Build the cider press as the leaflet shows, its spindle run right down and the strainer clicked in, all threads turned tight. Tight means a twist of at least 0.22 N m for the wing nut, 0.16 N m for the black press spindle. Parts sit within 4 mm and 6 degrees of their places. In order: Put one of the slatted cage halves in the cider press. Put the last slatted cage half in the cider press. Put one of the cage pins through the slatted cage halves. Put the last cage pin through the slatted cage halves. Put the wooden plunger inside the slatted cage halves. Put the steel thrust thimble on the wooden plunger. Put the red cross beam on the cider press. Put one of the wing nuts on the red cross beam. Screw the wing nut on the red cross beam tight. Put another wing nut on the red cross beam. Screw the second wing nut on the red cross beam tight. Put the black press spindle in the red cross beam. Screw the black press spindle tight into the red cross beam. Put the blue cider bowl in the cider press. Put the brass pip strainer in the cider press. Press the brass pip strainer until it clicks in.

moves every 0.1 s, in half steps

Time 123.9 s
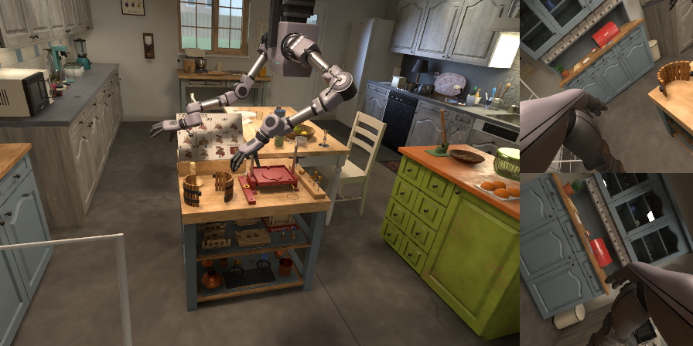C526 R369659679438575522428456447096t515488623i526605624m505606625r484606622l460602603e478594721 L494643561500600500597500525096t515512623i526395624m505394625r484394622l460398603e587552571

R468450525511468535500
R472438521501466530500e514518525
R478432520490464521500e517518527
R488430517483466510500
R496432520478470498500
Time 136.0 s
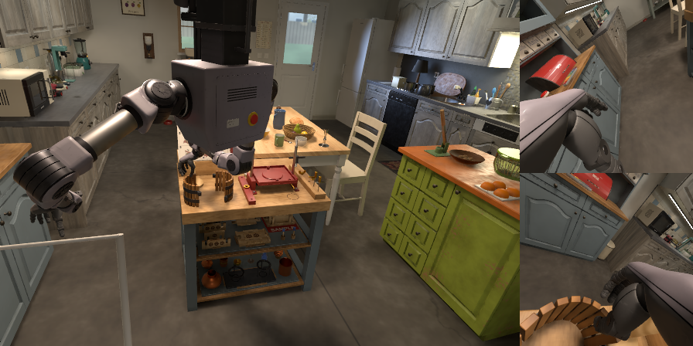C526 R414693634500600500405500532031t515524624i523570625m505570625r487571622l467571609e486641564 L330676482500600500571500430096t515512623i526395624m505394625r484394622l460398603e386585407

hold
hold
hold
R500504500
R500510500
R500520500
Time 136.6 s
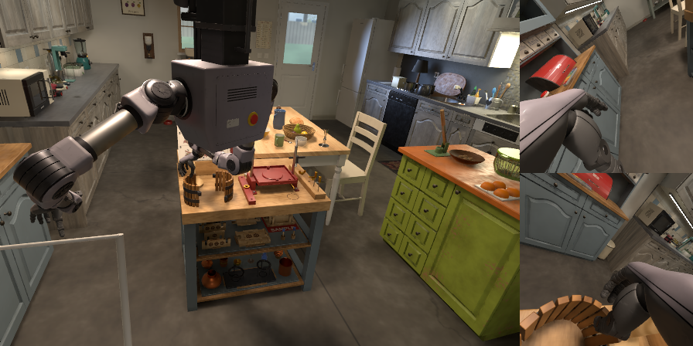C526 R414694634500600500405500532031t515524624i523570625m505570625r487571622l467571609e486641564 L330676482500600500571500430096t515512623i526395624m505394625r484394622l460398603e386585407

R498530500
R498534500
R498528500
R500520500
R500512500
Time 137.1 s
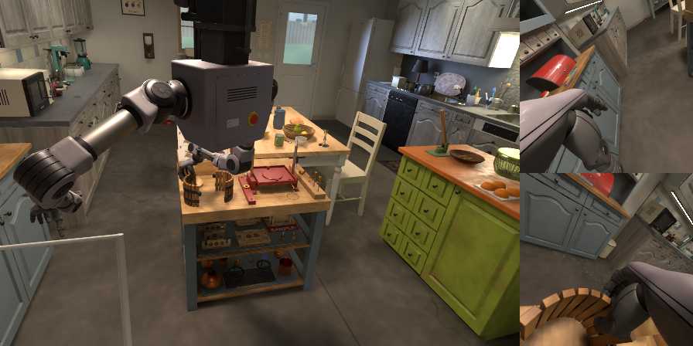C526 R414701634500600500405500532031t515524624i523570625m505570625r487571622l467571609e486641565 L330676482500600500571500430096t515512623i526395624m505394625r484394622l460398603e386585407

R500506500
hold
R500502500
hold
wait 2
Rt500503500i500496500m500497500r500496500l501497500
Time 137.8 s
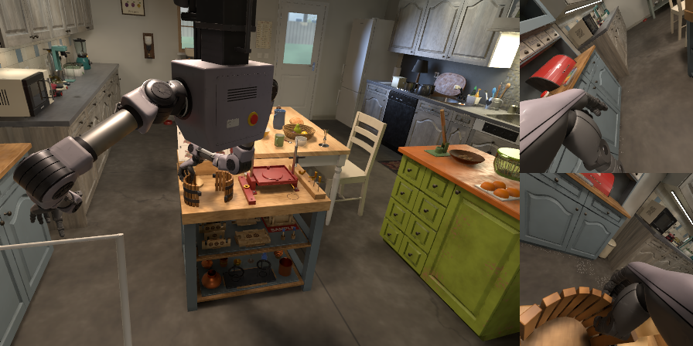C526 R414702634500600500405500532031t515524624i523570625m505570625r487571622l467571609e486641565 L330676482500600500571500430096t515512623i526395624m505394625r484394622l460398603e386585407

Rt500505500i500495500m500495500r500495500l501495500
Ri500495500m500495500r500495500l501495500
Rt500504500i499495500m500495500r500495500l501495500
Rt500504500i500495500m500495500r500495500l501495500
Ri499494500m500495500r500495500l501495500
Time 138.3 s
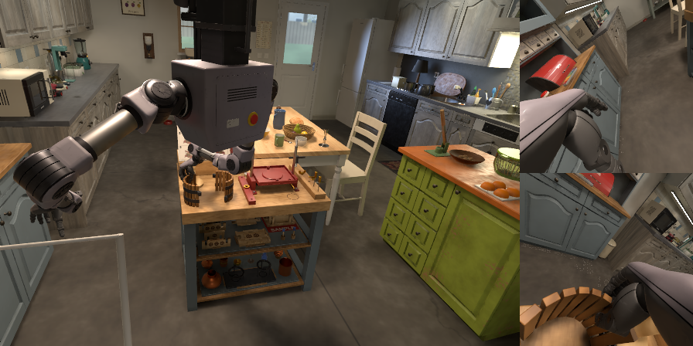C526 R414702634500600500405500532018t515530624i522562626m505563625r488563622l468563609e486641565 L330676482500600500571500430096t515512623i526395624m505394625r484394622l460398603e386585407

Rt500504500i499494500m500495500r500495500l501495500
Rt500504500i499494500m500495500r500495500l501495500
Rt500504500m500495500r500494500l501495500
Rt500504500i500499499m500495500r500494500l501495500
Rt499500500m500495500r500495500l501495500
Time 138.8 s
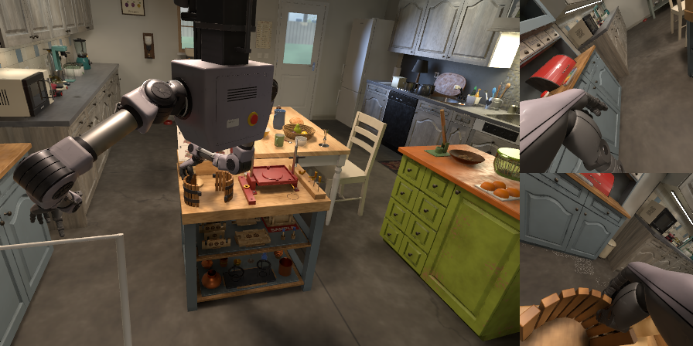C526 R414702634500600500405500532007t515534625i521557626m505556626r489554622l470556609e486641565 L330676482500600500571500430096t515512623i526395624m505394625r484394622l460398603e386585407

Rt501511496i499492497m500498498r500495500l501495500
Rt504531486i498481493m500493495
Rt507546472i498473487m500488492
R500496500t508548468i498471484m500486492
R500490500i498470483m500485492r501491496l500499500
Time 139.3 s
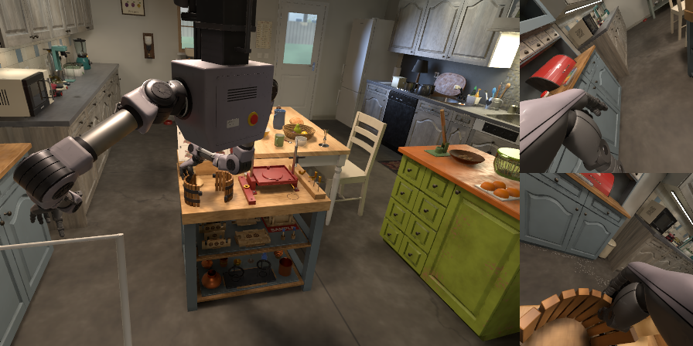C526 R414702634500600500405500532003t514538623i521555626m505555625r489551623l471551609e486641565 L330676482500600500571500430096t515512623i526395624m505394625r484394622l460398603e386585407

R502472502r501490495
R504452504r501492496
R514434505498498502500r500494497
R533420505494494505500
R555416511493490507500
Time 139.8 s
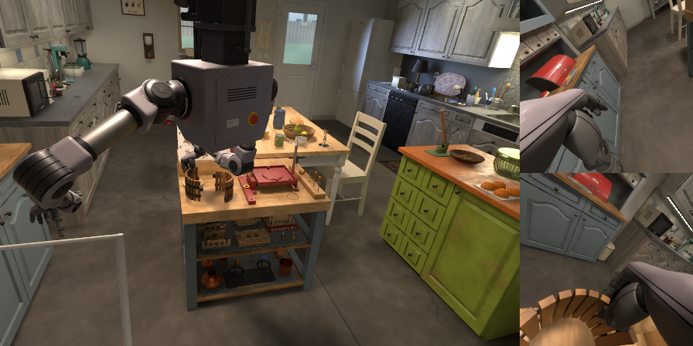C526 R417689634498600499405498530003t514537624i521555625m505554625r489548621l471550609e490642565 L330676482500600500571500430096t515512623i526395624m505394625r484394622l460398603e386585407

R572420513493486507500
R583428512492480503500
R591432512492476499500
R594440515493476493500
R596446519493474485500
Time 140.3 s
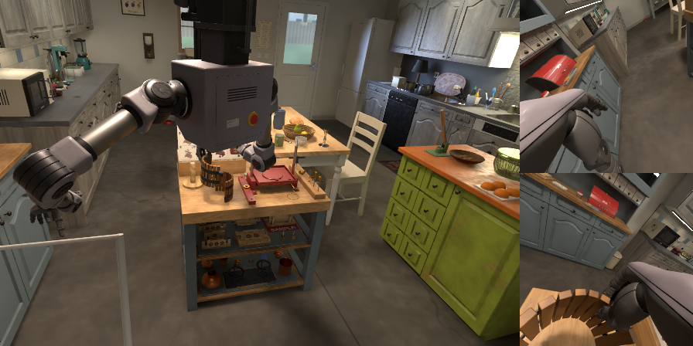C526 R439671637498600494401498513003t514537624i521555625m505554625r489548621l471550609e517640580 L330676482500600500571500430096t515512623i526395624m505394625r484394622l460398603e386585407

R598452521492476481500
R599454525490478477500
R599458527490480475500
R597460531487484473500
R597460533483490471500t510547468i497469483m500486493
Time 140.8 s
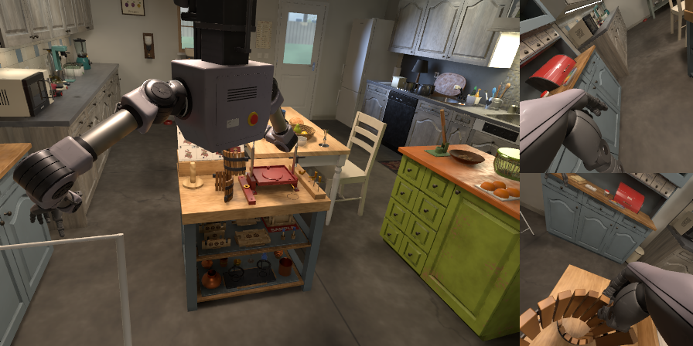C526 R465659643519597488402519493003t514537624i521555625m505554625r489548621l471550609e541621602 L330676482500600500571500430096t515512623i526395624m505394625r484394622l460398603e386585407

R598458535479498472500
R596456541480504474500
R597456547480508476500
R589456554484512481500
R582454561491512487500
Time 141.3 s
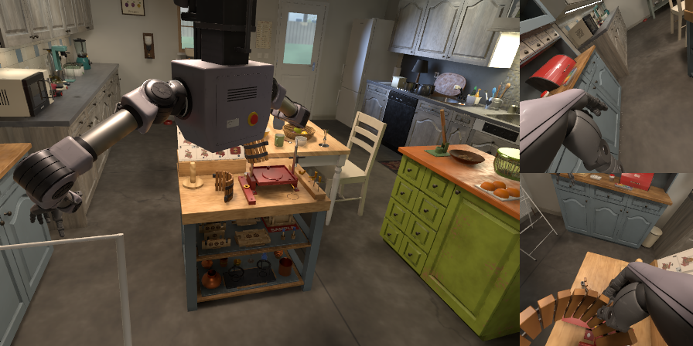C526 R491648653538588471408537492003t515537624i521555626m505554625r489547621l471550609e554596617 L330676482500600500571500430096t515512623i526395624m505394625r484394622l460398603e386585407

R575458571499510492500
R568466580506508497500
R562482585513508505500
R558504583517510510500
R553530575520512516500i497468481m500487493r500496498
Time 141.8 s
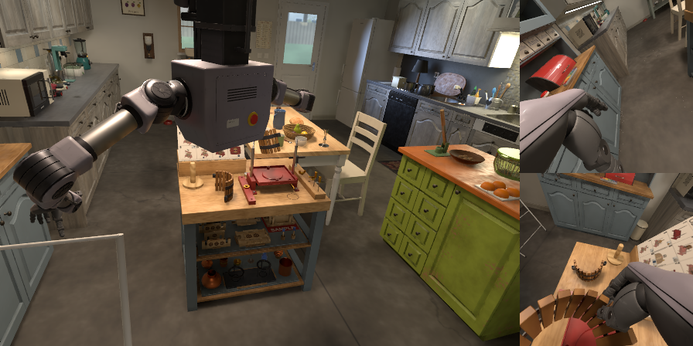C526 R508642674534590474407536503003t515537624i521555626m505554625r489547621l471550609e558580621 L330676482500600500571500430096t515512623i526395624m505394625r484394622l460398603e386585407

R544558564520516520500
R535580553520518524500
R524594540520518524500
R517596529522518522500
R512592519522518520500
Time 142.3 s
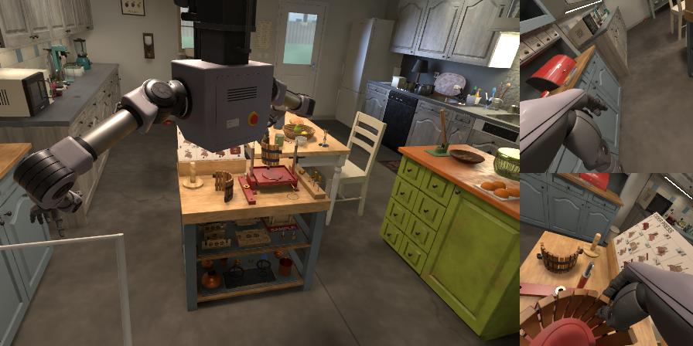C526 R516663688511599488403513522003t515537624i521555626m505554625r489547621l471550609e559587618 L330676482500600500571500430096t515512623i526395624m505394625r484394622l460398603e386585407

R509574513520514516500
R505552508513510511500
R502532504509508505500
R500518502504506504500
R500508502502502502500
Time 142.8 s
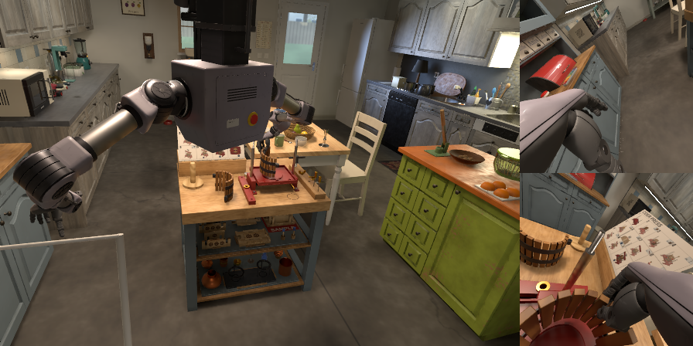C526 R517676690500600499405501532003t515537624i521555626m505554625r489547621l471550609e559594614 L330676482500600500571500430096t515512623i526395624m505394625r484394622l460398603e386585407

hold
R500500500
R500500500m500487494r500497499
hold
hold
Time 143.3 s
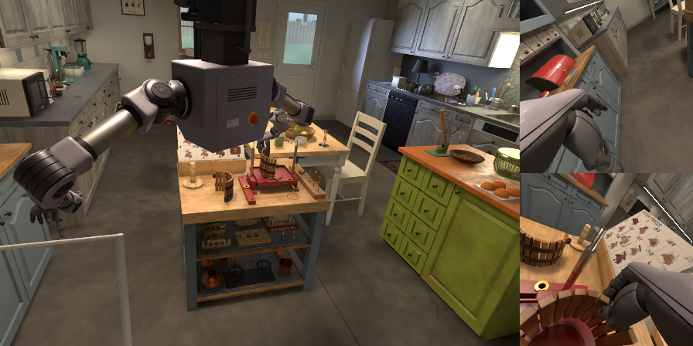C526 R517677690500600500405500532003t515537624i521555626m505554625r489548621l471550609e558595614 L330676482500600500571500430096t515512623i526395624m505394625r484394622l460398603e386585407

hold
R500498502498500498500
R502500504494500499500
R505506508488498497500r500498499
R503510508484496497500
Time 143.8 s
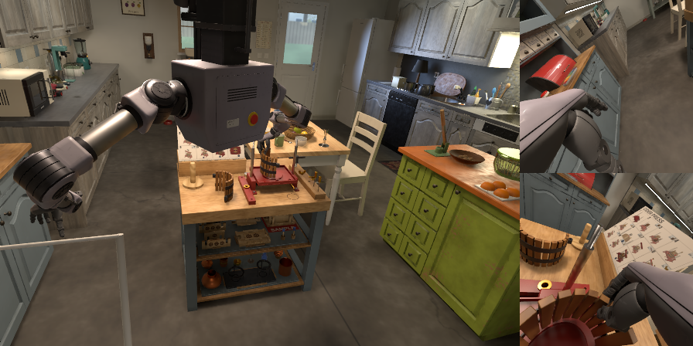C526 R518678691501600494405503531003t515537624i521555626m505554625r489548622l471550609e555598615 L330676482500600500571500430096t515512623i526395624m505394625r484394622l460398603e386585407

R501516506486496497500
R502520504490498499500
R504518502
R504516500
R504512500
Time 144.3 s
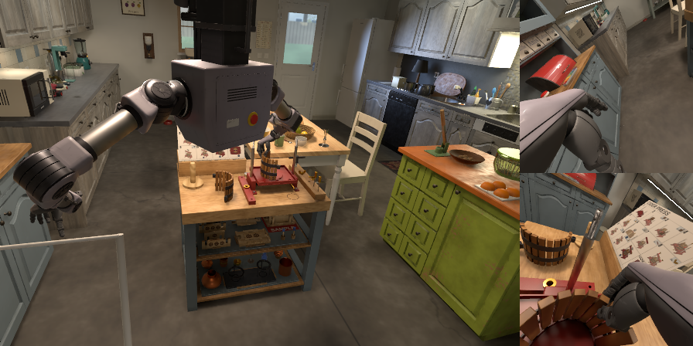C526 R519683691501599488405505530003t515537624i521555626m505554625r489548621l471550609e545604618 L330676482500600500571500430096t515512623i526395624m505394625r484394622l460398603e386585407

R500508500
R500504502i497467480r500497499
R500500502
hold
hold
Rr500499499
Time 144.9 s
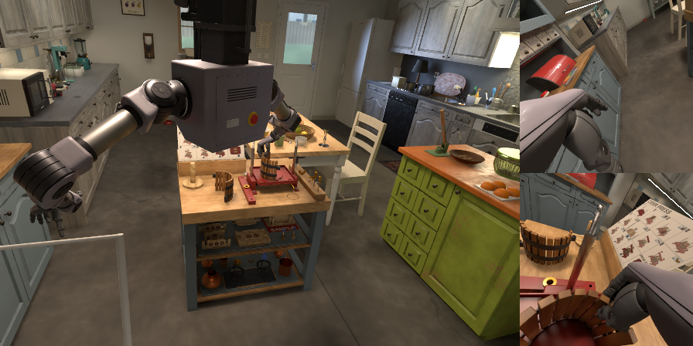C526 R519684691501599488405505530003t515537624i521555626m505554625r489548622l471550609e543605618 L330676482500600500571500430096t515512623i526395624m505394625r484394622l460398603e386585407

hold
hold
R500500500t504527488i499482492m500494497
R500502500t500499500i500499500m500499500r500499500
Ri500501500m500501500r500501500l500501500
R500502500
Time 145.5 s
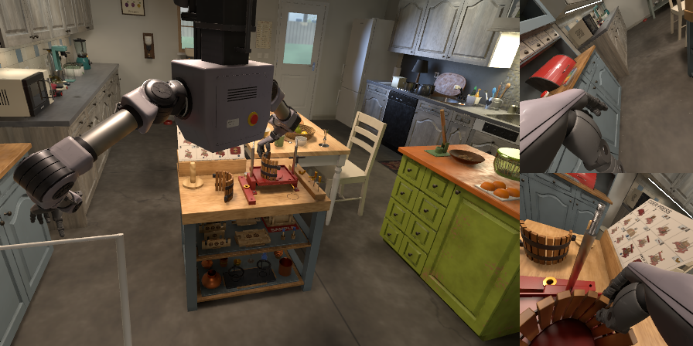C526 R519685691502599488405505530007t515533624i521556626m505555625r489549621l471550609e543605618 L330676482500600500571500430096t515512623i526395624m505394625r484394622l460398603e386585407

Rt500501500i500501500m500501500r500502500l500502500
Ri500501500m500501500r500502500l500502500
Rt500497499i501505500m500505500r500505500l499505500
Rt500494499i501508499m500509500r499512500l498508500
Rt500491499i501510499m500511500r499516500l497516500
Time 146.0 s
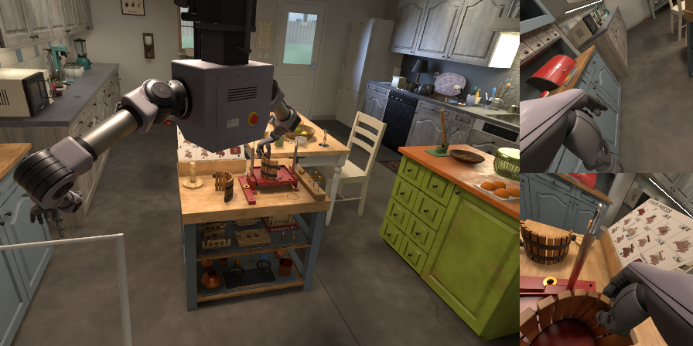C526 R519685691502599488405505530018t515529624i522563625m505562625r488558621l470558609e543605618 L330676482500600500571500430096t515512623i526395624m505394625r484394622l460398603e386585407

Rt500493501i501509500m500509500r499513500
Rt500496501r499508500l498510500
Rt500500501i500501500m500501500r500503500l499503500
R500494500t500499500i500501500m500502500r500503500l499503500
R500484500
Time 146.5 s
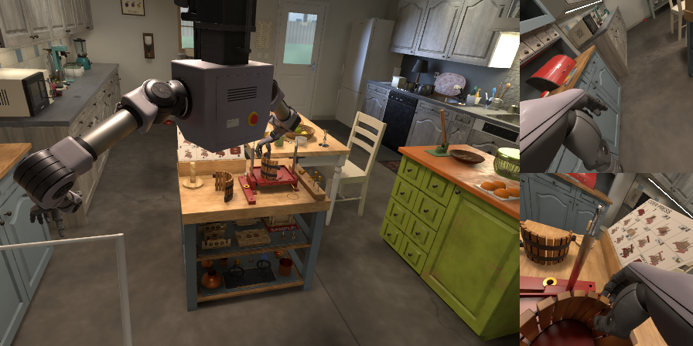C526 R519684691502599488405505530031t515524625i522569625m505570625r487570621l467571609e543605618 L330676482500600500571500430096t515512623i526395624m505394625r484394622l460398603e386585407

R500468502l500501500
R494454501500500498500
R476450496497502492500
R457454492495506486500
R437474490494514482500
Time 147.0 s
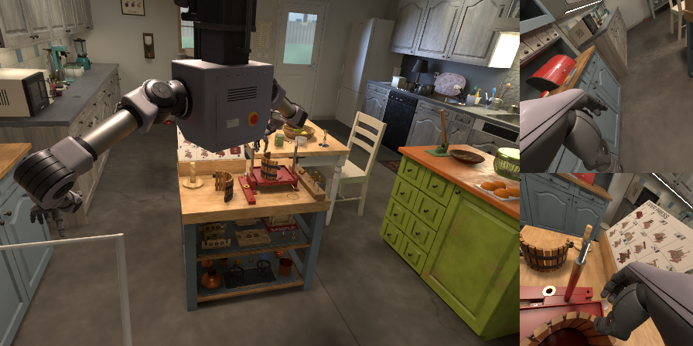C526 R513673690509599486406513533032t515523624i523570626m505571625r487571621l467571609e551600617 L330676482500600500571500430096t515512623i526395624m505394625r484394622l460398603e386585407

R422492487496520480500
R416508486498524482500
R418514483502530482500
R426518479506536483500
R431522470509540485500
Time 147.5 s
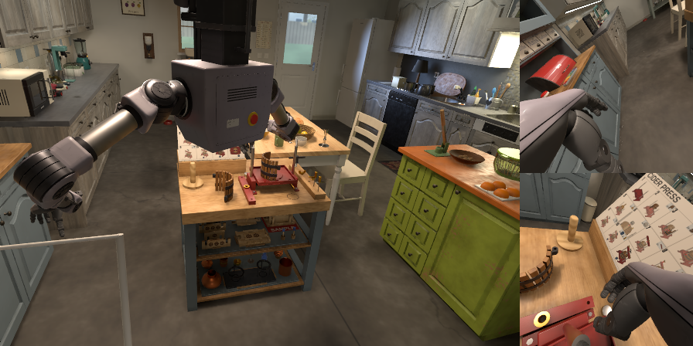C526 R493675686520596483422527556032t515523624i523570626m505571625r487571621l467571609e542613611 L330676482500600500571500430096t515512623i526395624m505394625r484394622l460398603e386585407

R438524464509542487500
R444524459511546491500
R450524454514552495500
R453524448514556499500
R455524444516560503500
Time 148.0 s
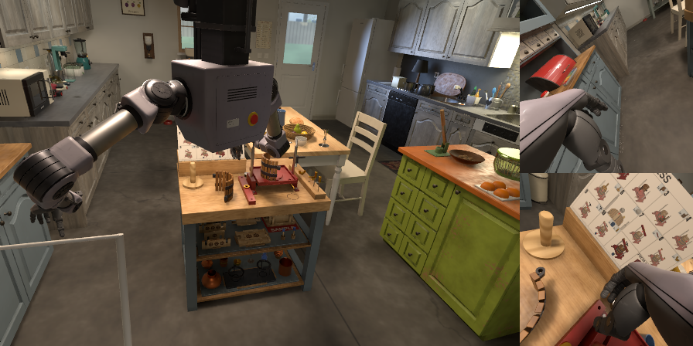C526 R478681674517597484457522588032t515523624i523570626m505571625r487571621l467571609e530630596 L330676482500600500571500430096t515512623i526395624m505394625r484394622l460398603e386585407

R457524444516562505500
R459524444519562508500
R461524443519562510500
R467526447517558510500
R472528454515550509500
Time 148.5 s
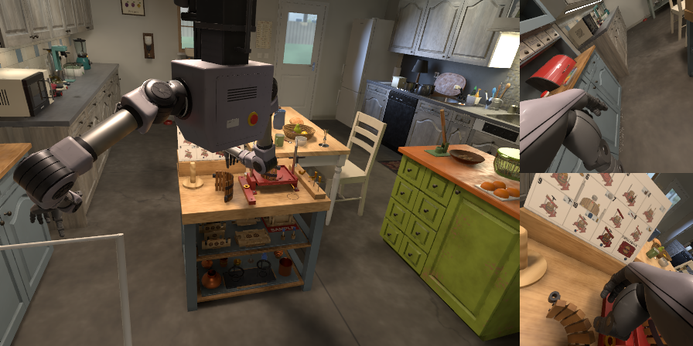C526 R467688659502600494509506599032t515523624i523570626m505571625r487571621l467571609e515641574 L330676482500600500571500430096t515512623i526395624m505394625r484394622l460398603e386585407

R481524468513536505500
R488518481508522501500
R495512490504512502500
R498508496502508502500
R500506498
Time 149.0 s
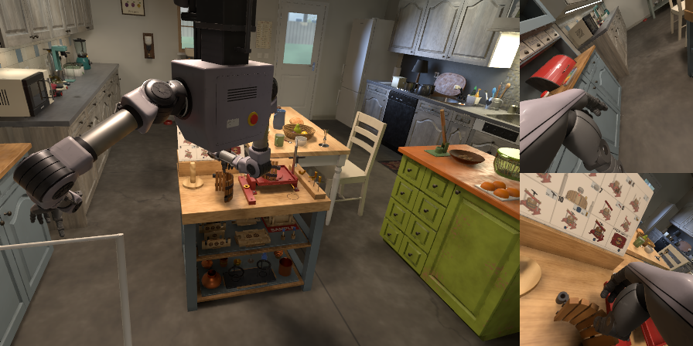C526 R465692656500600500526500597032t515523624i523570626m505571625r487571621l467571609e508643566 L330676482500600500571500430096t515512623i526395624m505394625r484394622l460398603e386585407

hold
hold
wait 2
R500504500
R500510500
R500522500
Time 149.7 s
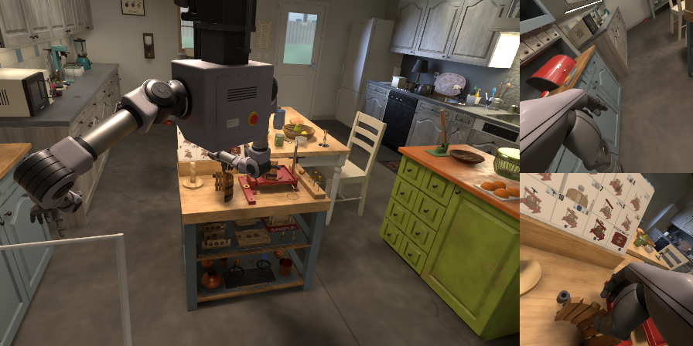C526 R465694656500600500525500597032t515523624i523570626m505571625r487571621l467571609e508643566 L330676482500600500571500430096t515512623i526395624m505394625r484394622l460398603e386585407

R502532500
R500536500
R500534500502500500500
R500522500
R502514498
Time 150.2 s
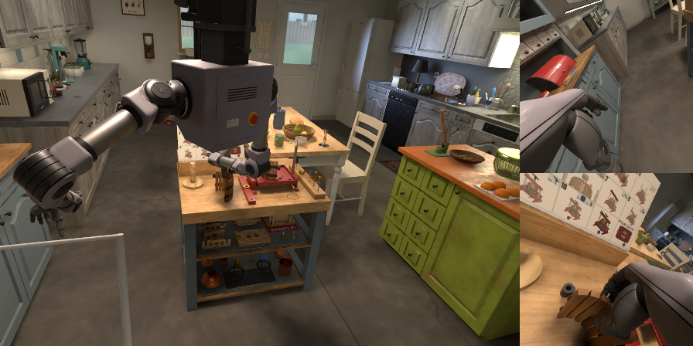C526 R465701656500600500525500597032t515523624i523570626m505571625r487571621l467571609e507643566 L330676482500600500571500430096t515512623i526395624m505394625r484394622l460398603e386585407

R502508500
R500504500
hold
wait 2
Rt500504500i500496500m500497500r500497500l501497500
Rt500505500i499494500m500495500r500496500l501495500
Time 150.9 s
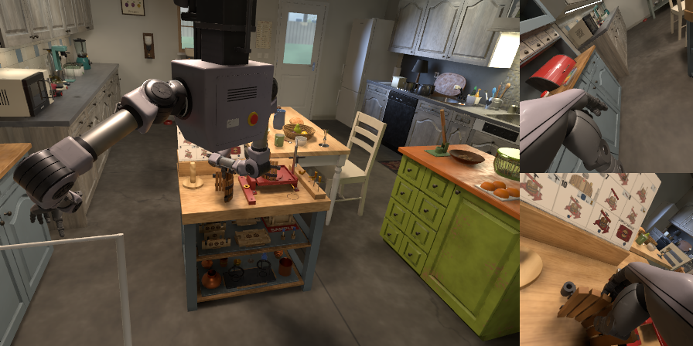C526 R465702656500600500525500597028t515525624i522568626m505569625r487569621l467569609e507643566 L330676482500600500571500430096t515512623i526395624m505394625r484394622l460398603e386585407

Rt500505500m500495500r500496500l501495500
Rt500505500i499494500m500495500r500496500l501495500
Rt500504500i499494500m500495500r500496500l501495500
Rt500504500i499494500m500495500r500496500l501495500
Rt500504500i499494500m500495500r500496500l501494500
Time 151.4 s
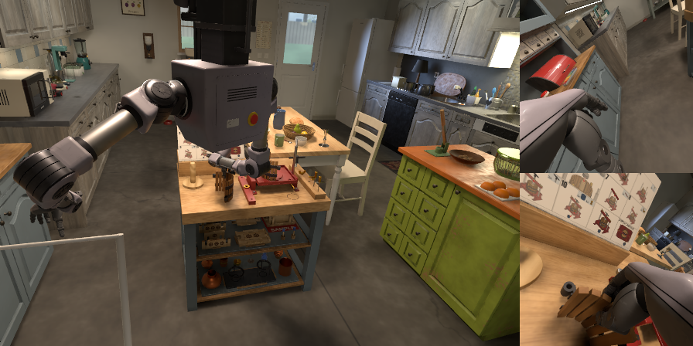C526 R465702656500600500525500597013t515532624i521559626m505561625r488563621l469561610e507643566 L330676482500600500571500430096t515512623i526395624m505394625r484394622l460398603e386585407

Rt500504500i499494500m500495500r500496500l501494500
Rt500504500i500499499m500495500r500496500l501494500
Rt500499500m500495500r500496500l501494500
Rm500495500r500496500
Rt500502499i500498499m500500499r500495500
